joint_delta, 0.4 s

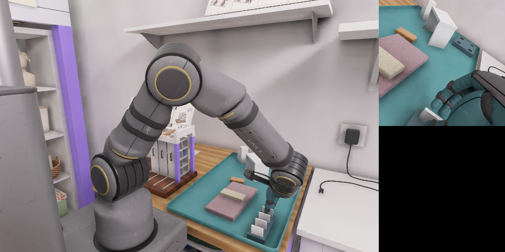R joints 94 30 39 115 34 38 -83, 350 -257 43, 0 25 -97, 100 0 0, 15, tips 13 26 105, 20 53 105, 5 53 105. Torso joints 490. Base. Camera -244 -393 438, 80 54 -26, 56 -83 -2

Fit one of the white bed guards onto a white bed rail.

R500504500501500495496490t500506499i500496500m500496500
